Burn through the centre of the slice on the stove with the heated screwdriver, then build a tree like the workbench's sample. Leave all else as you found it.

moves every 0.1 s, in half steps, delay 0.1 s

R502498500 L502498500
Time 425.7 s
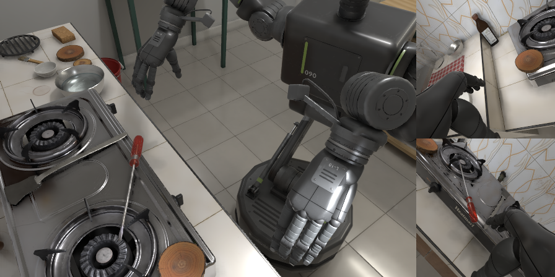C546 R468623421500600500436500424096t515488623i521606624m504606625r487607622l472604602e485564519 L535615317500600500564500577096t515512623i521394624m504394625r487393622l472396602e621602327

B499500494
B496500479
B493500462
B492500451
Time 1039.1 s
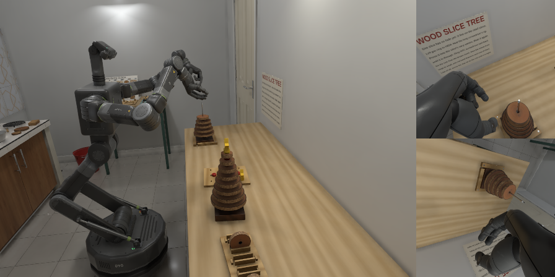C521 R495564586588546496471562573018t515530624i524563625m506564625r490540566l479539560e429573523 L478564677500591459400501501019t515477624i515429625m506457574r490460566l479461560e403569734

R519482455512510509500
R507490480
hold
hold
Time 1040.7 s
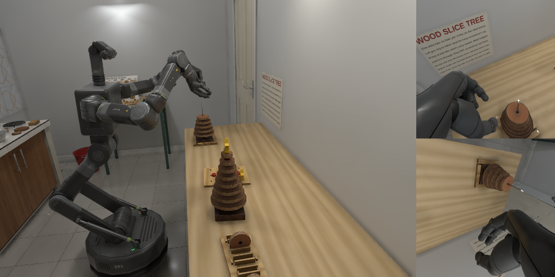C521 R497562578586550494472557577018t515530624i524563625m506564625r490540566l479539560e428572518 L478565674500591459400501501019t515477624i515429625m506457574r490460566l479461560e403569729

B498463500
B497456500
B497449500
B496444500
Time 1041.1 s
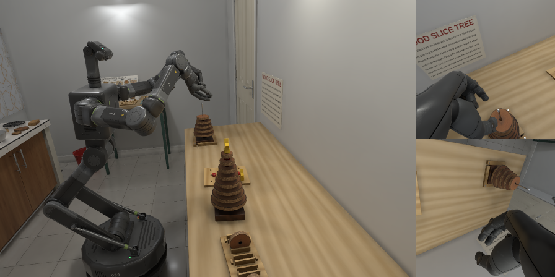C521 R498563561586550494472557577018t515530624i524563625m506564625r490540566l479539560e428572505 L478565657500591459400501501019t515477624i515429625m506457574r490460566l479461560e403569717

L497498499 B496438501
B496436501
B496433500
B496431500
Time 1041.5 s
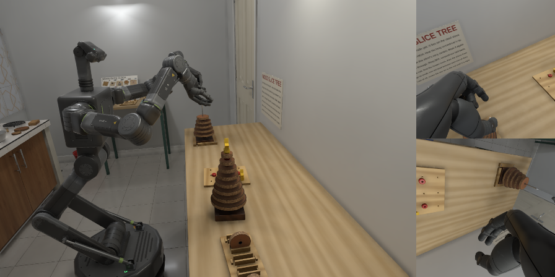C521 R498563535586550495472557577018t515530624i524563625m506564625r490540566l479539560e429572480 L478564631500591459400501501019t515477624i515429625m506457574r490460566l479461560e403569691

B496430500
B496432500
B495433500
B496434500
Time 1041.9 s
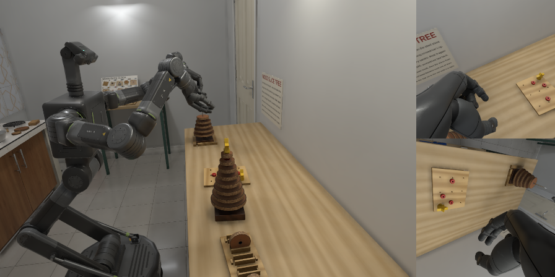C521 R499563505586550495472557577018t515530624i524563625m506564625r490540566l479539560e430572451 L479565601500591459400501501019t515477624i515429625m506457574r490460566l479461560e404569662

B496439500
B496444500
B497450500
R497496506500500500500 B498455500
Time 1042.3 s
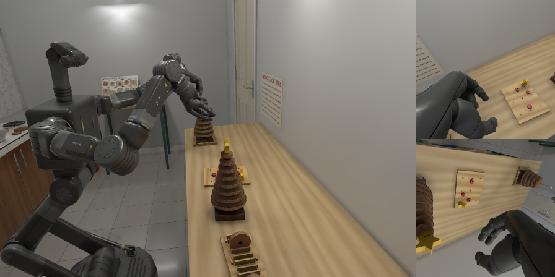C521 R499563479586550495472557578018t515530624i524563625m506564625r490540566l479539560e430572424 L479564575500591459400501501019t515477624i515429625m506457574r490460566l479461560e404569636

B498462500
B498471500
B498479500
B499488500
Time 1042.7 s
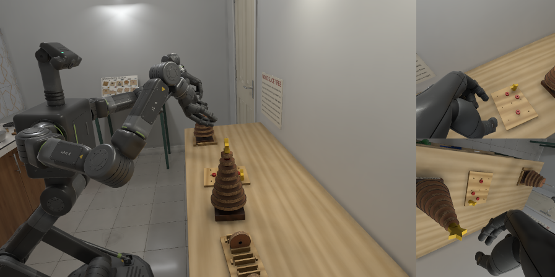C521 R500563464586551495472556578018t515530624i524563625m506564625r490540566l479539560e430572408 L480564560500591460400501501019t515477624i515429625m506457574r490460566l479461560e404569619

hold
hold
hold
hold
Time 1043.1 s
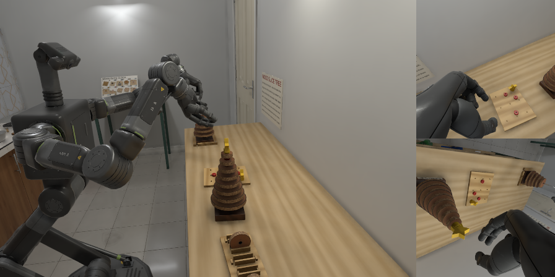C521 R499563464586550495472557577018t515530624i524563625m506564625r490540566l479539560e431572405 L480565560500591459400501501019t515477624i515429625m506457574r490460566l479461560e404569616

hold
hold
hold
hold
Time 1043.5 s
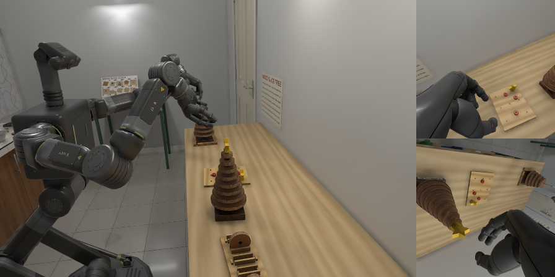C521 R499563463586550495472556578018t515530624i524563625m506564625r490540566l479539560e430572405 L480565559500591459400501501019t515477624i515429625m506457574r490460566l479461560e405569616

R500498475506504503500t500498500i500503500m500502500
R501498449514506508500t500495500i500505500m500505500
R503498423521510513500
R505500410527512515500
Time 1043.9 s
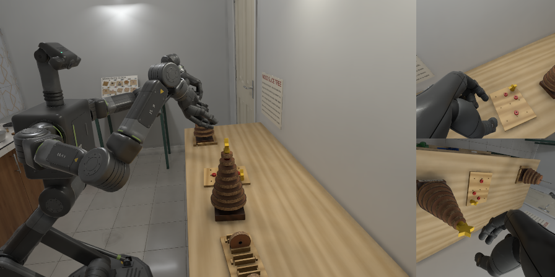C521 R500563454583556496472548583026t515527624i524567625m506568625r490540566l479539560e428573400 L480565559500591459400501501019t515477624i515429625m506457574r490460566l479461560e405569616

R505500399529512516500
R505500397528512517500
R504500395529514518500
R506500396529514518500
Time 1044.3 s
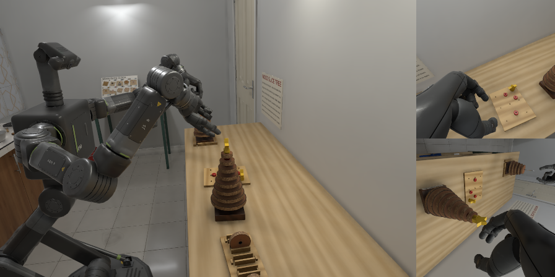C521 R501564433575566502476525594028t515526624i524568625m506569625r490540566l479539560e421575392 L480565559500591459400501501019t515477624i515429625m506457574r490460566l479461560e405569616

R506504403528514517500
R504510409527512515500 L499502498
R504522425520510512500 L505520488500492500500
R502534446514508508500 L511540475500484500500
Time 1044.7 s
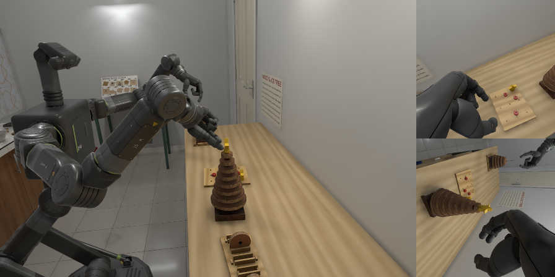C521 R502567414568573509482505598028t515526624i524568625m506569625r490540566l479539560e418576388 L480566558501591459400501499019t515477624i515429625m506457574r490460566l479461560e405570616

R500552468508506507500 L518562467500478500500
R498564485 L523572460500474500500
R499574494e474538482 L527584453500470500500
R497576499500500500500 L527586450500468500500
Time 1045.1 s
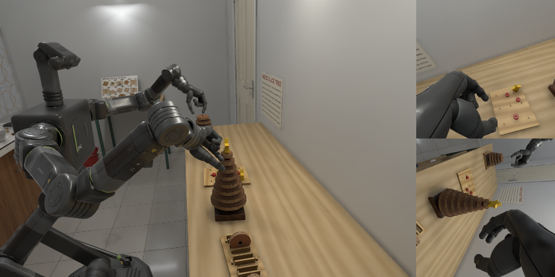C521 R502580409566574510485500599028t515526624i524568625m506569625r490540566l479539560e414583385 L486581550508591460402500480019t515477624i515429625m506457574r490460566l479461560e408576613

R497576502 L526588449500468500500
R497576502 L527588450500468500500
R498578501 L528588452500468500500
R499576503 L527588453500470500500e529534450
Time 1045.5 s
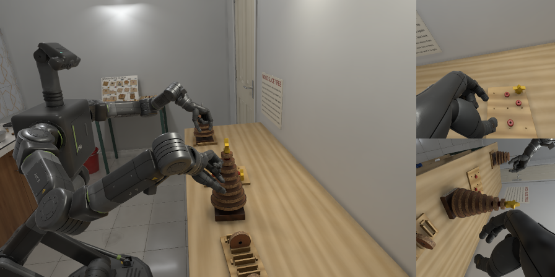C521 R502595409566575510485500599028t515526624i524568625m506569625r490540566l479539560e410589383 L491598540516591462408500461019t515477624i515429625m506457574r490460566l479461560e412582607

R497576504 L523586460501474497500e522534453
R497576502 L519584469501478497500e516536459
R497576502 L510584481500484500500
R499572503 L505578488500492500500
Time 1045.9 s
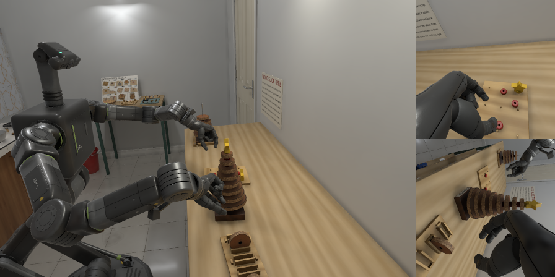C521 R502614409566575510485500599028t515526624i524568625m506569625r490540566l479539560e404598382 L497619532523591467417500444019t515477624i515429625m506457574r490460566l479461560e417592596

R497572504 L500576496500496500500
R497568502 L498570501
R497558502 L499560503
R498544501 L498546501e493518499
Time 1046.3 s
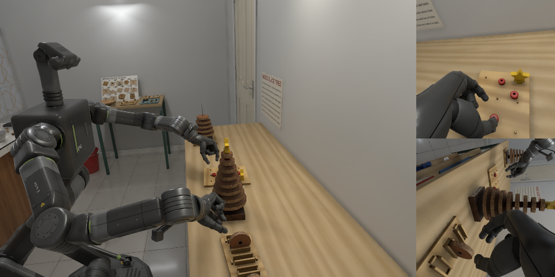C521 R502628409566575510485500599028t515526624i524568625m506569625r490540566l479539560e402604384 L497634531523592467418500443019t515477624i515429625m506457574r490460566l479461560e415600594

R498524501 L498526501
hold
hold
hold
